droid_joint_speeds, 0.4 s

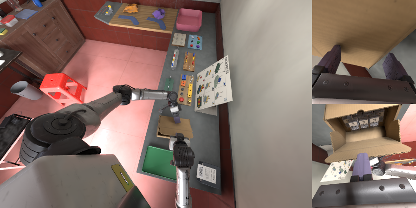R joints 5 7 -46 128 3 -93 9, 348 25 1012, 43 36 -83, -64 76 -1, 0. L joints 39 31 -63 72 104 -68 -23, 473 114 887, -28 -73 -63, 52 44 -73, 94. Torso joints 503. Base. Camera 201 45 1630, 29 31 -90, 74 -67 0

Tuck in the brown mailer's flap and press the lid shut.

[-0.12, 0.08, -0.01, -0.02, -0.07, 0.25, 0.03, 0.98, 0.01, -0.02, 0.00, -0.03, 0.01, -0.03, -0.03, 0.00, 0.000, 0.000, 0.000, 0.000]
